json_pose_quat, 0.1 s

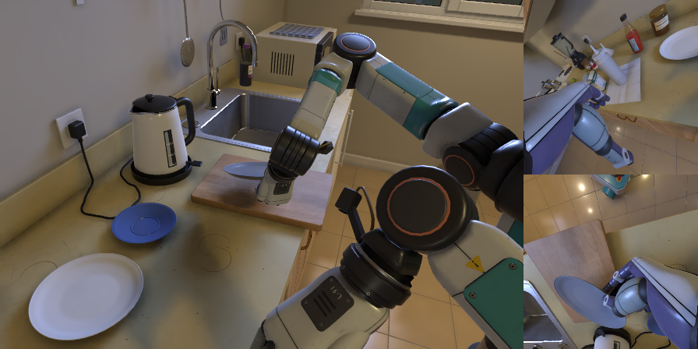R 309 -487 1035, -16 -93 -32, 6 31 -95, 0, tips 15 41 122, 23 55 121, 5 53 121, -8 29 64, -17 31 57. L 519 -43 1122, 0 0 -100, -100 0 0, 93, tips 15 10 122, 21 -103 119, 4 -105 123, -13 -106 119, -28 -102 98. Camera 655 115 1500, -39 -74 -55, -90 44 5
{"right": {"position": [0.309, -0.487, 1.035], "rotation": [0.047, -0.071, -0.809, 0.581], "gripper": 0.000, "thumb": [0.015, 0.041, 0.122], "index": [0.023, 0.055, 0.121], "middle": [0.005, 0.053, 0.121], "ring": [-0.008, 0.029, 0.064], "little": [-0.017, 0.031, 0.057]}, "left": {"position": [0.519, -0.043, 1.122], "rotation": [0.000, 0.707, -0.707, -0.001], "gripper": 0.093, "thumb": [0.015, 0.010, 0.122], "index": [0.021, -0.103, 0.119], "middle": [0.004, -0.105, 0.123], "ring": [-0.013, -0.106, 0.119], "little": [-0.028, -0.102, 0.098]}}

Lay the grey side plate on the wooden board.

{"right": {"position": [0.297, -0.509, 1.032], "rotation": [0.086, -0.123, -0.799, 0.582], "thumb": [0.016, 0.069, 0.106], "index": [0.022, 0.047, 0.118], "middle": [0.005, 0.044, 0.116], "ring": [-0.008, 0.029, 0.063], "little": [-0.016, 0.031, 0.058]}, "left": {"position": [0.519, -0.042, 1.121]}}
